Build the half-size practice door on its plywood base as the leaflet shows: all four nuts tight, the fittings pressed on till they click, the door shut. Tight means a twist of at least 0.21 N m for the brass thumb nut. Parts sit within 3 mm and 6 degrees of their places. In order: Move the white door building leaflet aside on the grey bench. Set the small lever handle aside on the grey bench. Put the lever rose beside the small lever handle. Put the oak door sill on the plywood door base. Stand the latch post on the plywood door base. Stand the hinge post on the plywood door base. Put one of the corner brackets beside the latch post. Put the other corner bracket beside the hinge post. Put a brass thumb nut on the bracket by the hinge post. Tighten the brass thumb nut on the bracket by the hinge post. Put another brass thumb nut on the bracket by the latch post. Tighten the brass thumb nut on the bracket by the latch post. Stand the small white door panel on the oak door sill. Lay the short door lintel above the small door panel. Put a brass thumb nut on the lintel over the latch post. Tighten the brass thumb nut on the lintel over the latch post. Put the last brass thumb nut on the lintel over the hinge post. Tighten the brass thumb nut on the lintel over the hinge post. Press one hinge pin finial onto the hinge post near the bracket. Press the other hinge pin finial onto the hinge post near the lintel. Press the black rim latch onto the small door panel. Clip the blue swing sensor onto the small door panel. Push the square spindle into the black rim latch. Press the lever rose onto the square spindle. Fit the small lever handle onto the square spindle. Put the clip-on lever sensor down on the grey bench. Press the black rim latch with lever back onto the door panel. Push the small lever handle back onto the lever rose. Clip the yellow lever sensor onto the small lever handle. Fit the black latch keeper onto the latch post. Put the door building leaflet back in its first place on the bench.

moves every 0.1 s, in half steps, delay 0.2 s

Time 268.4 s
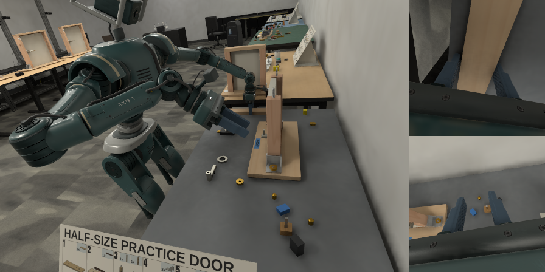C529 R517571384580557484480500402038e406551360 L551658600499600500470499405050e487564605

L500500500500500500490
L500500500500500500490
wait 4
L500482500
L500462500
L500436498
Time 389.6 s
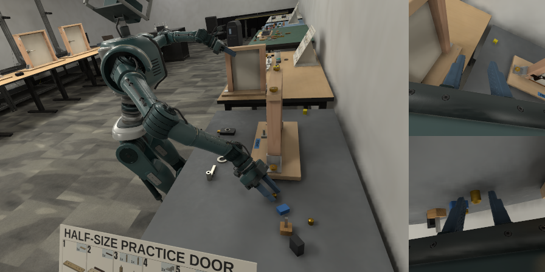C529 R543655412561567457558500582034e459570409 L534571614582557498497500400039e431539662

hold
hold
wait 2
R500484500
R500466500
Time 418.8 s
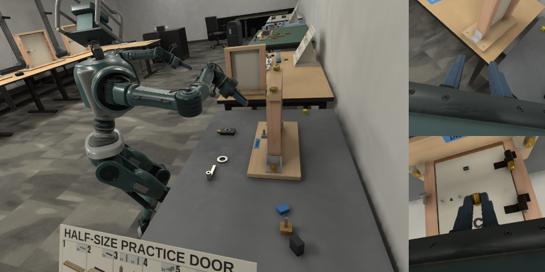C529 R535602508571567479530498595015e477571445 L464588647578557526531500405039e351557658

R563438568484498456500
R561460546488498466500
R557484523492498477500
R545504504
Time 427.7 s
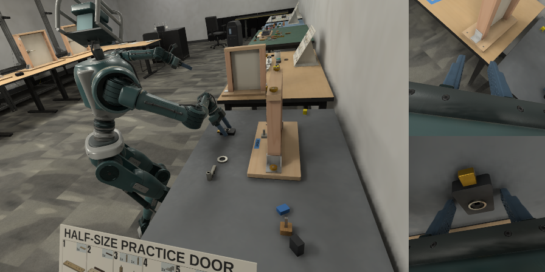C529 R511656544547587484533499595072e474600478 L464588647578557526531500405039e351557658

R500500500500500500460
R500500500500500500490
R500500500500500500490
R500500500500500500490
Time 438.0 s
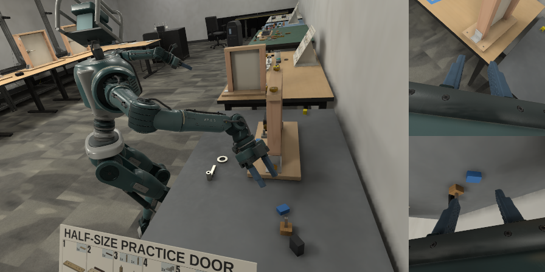C529 R537636408539579452575503566060e450565411 L464588647578557526531500405039e351557658

R520514474502536498500
R510506486500518498500
hold
R500500498
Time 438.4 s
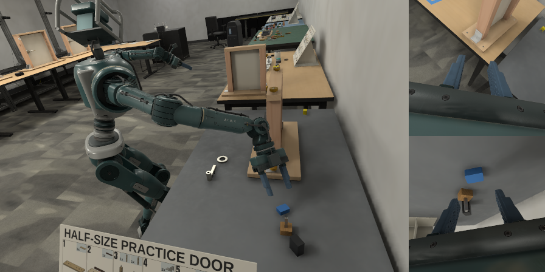C529 R543641401520582446594500535060e463567422 L464588647578557526531500405039e351557658

hold
R500504498
R501518496
R503536491
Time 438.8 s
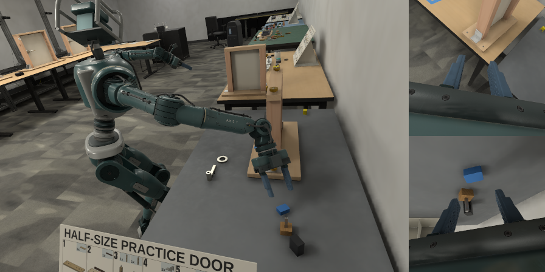C529 R543641400519582446595500533060e463568423 L464588647578557526531500405039e351557658

R504548487498500502500
R504552485
R504548487500500500500
R502538489
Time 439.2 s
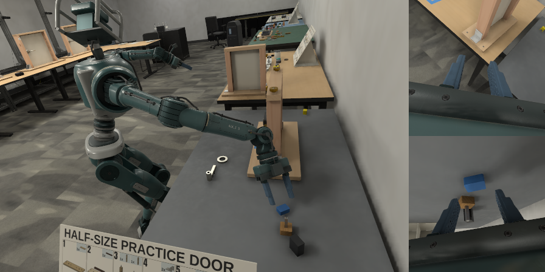C529 R544649398518582445595501532060e466571426 L464588647578557526531500405039e351557658

R501520496
R502506500
hold
hold
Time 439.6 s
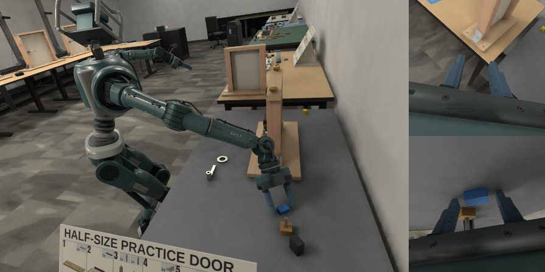C529 R544656396518582445595501532060e468576430 L464588647578557526531500405039e351557658

R500500500500500500460
R500500498500500500460
R500500498500500500460
R500500500500500500460
R500500500500500500460
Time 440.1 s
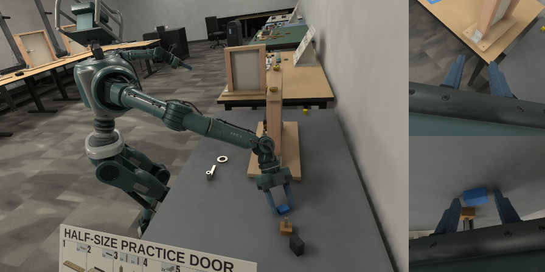C529 R544656396518582445595501532051e468576430 L464588647578557526531500405039e351557658

R500500500500500500490
R500500500500500500490
R500500500500500500490
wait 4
R500484500
R500466500
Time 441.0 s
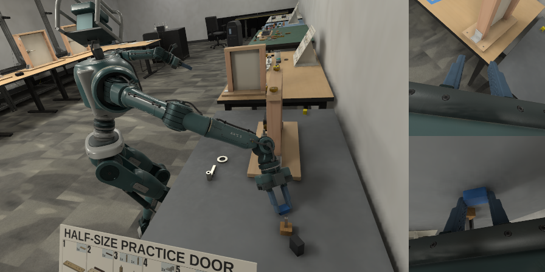C529 R544656396518582446595501532035e468577430 L464588647578557526531500405039e351557658

R500448500
R500440502
R500448500
R500462500
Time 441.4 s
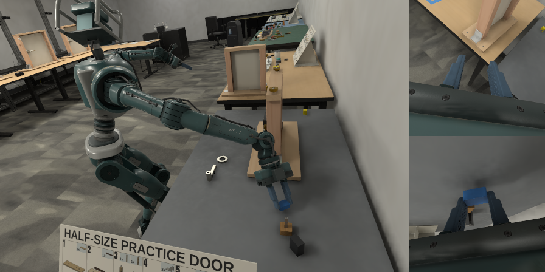C529 R544650396518582445595500533035e466573427 L464588647578557526531500405039e351557658

R500480500
hold
hold
hold
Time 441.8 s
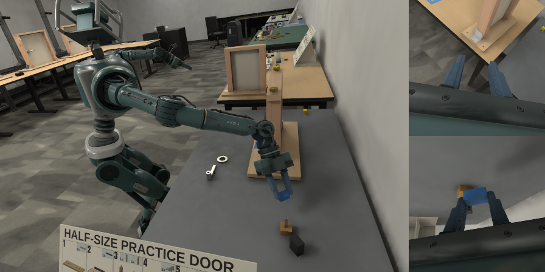C529 R544641396518582446595500532035e464569424 L464588647578557526531500405039e351557658

R493498516503506491500
R483492531505514481500
R472486548509524472500
R464484561516532465500
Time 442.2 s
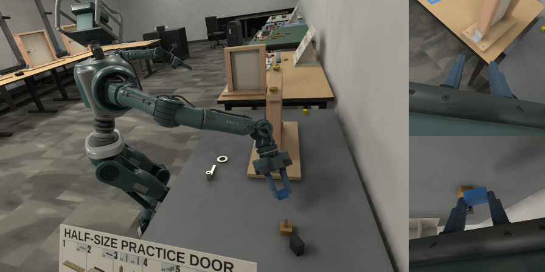C529 R543641398520582446595496530035e463569423 L464588647578557526531500405039e351557658

R460482572519536458500
R459480578521538456500
R461482580523538455500
R467484581525538457500
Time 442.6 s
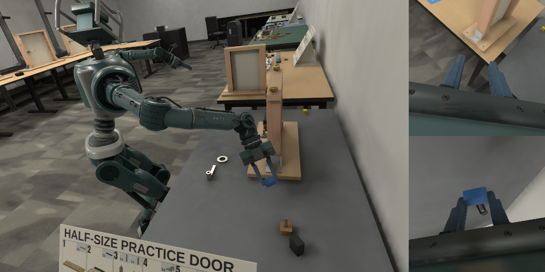C529 R535637412531580449594467505035e454566415 L464588647578557526531500405039e351557658

R472486582527538457500
R478488583529538458500
R484490584531536458500
R490492585534536460500e520498511
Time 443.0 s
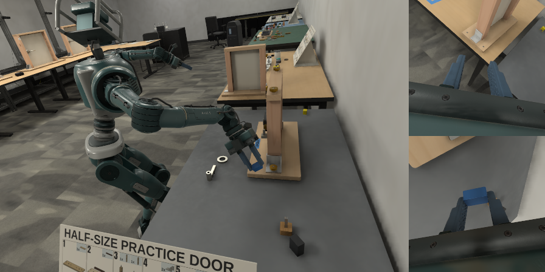C529 R528633430543577454575441471035e449565411 L464588647578557526531500405039e351557658

R497494588534536462500
R505494588536534461500
R510500590538534461500
R515500589540532463500
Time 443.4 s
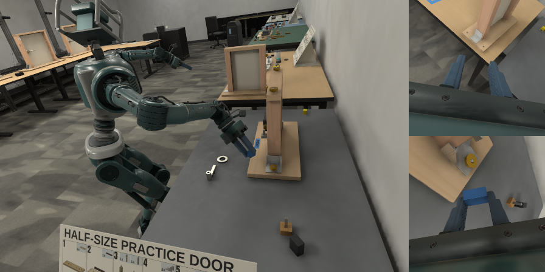C529 R527631448554574460544434439035e453565414 L464588647578557526531500405039e351557658

R520502592541532465500
R524504593542532464500
R526504593545530466500
R528504591545528466500
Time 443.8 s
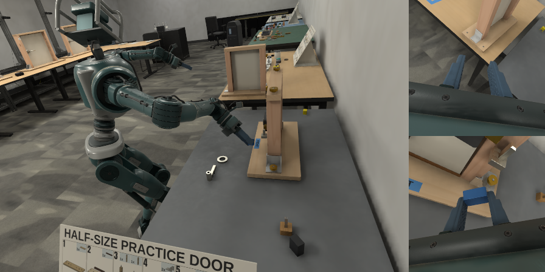C529 R530631468565568466510448415035e462569421 L464588647578557526531500405039e351557658

R528504593547528467500e536526557
R530504588545526470500e532526557
R536502567537520477500e522524545
R539504540527512483500e514518532
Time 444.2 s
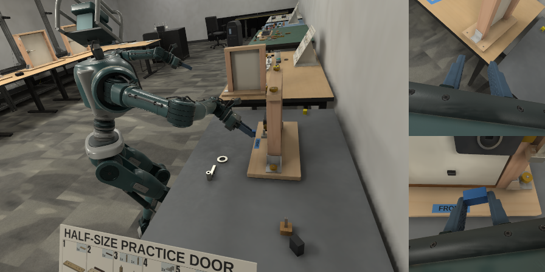C529 R537632488574561473481481404035e470575434 L464588647578557526531500405039e351557658

R539500515515506491500
R533500500
R520500497
hold
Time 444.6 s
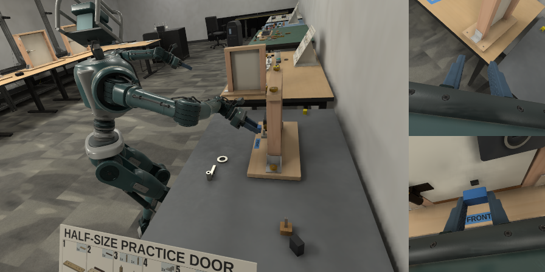C529 R545632495578558477472500404035e474579441 L464588647578557526531500405039e351557658

hold
hold
R506512497502500498500
R511526496
R515526495502500498500
